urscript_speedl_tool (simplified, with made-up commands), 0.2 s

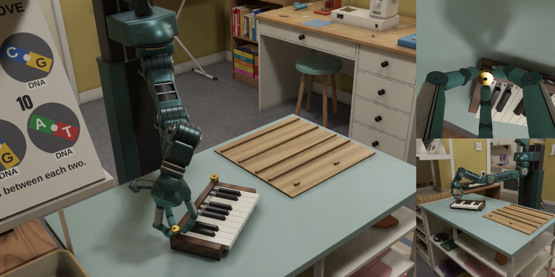R -131 771 973, 0 100 1, 62 0 79, 30, tips 0 -23 152, 20 12 152, -20 12 152. Base. Camera 836, -3 47 88, 100 6 0

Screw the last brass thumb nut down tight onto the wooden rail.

speedl(in_tool([0.000, 0.000, 0.000, 0.01, -0.01, -1.70]), a=5)
rq_move(203)
set_thumb([0.000, 0.000, 0.000])
set_index([0.000, 0.000, 0.000])
set_middle([0.000, 0.000, 0.000])
set_base([0.000, 0.000, 0.00])
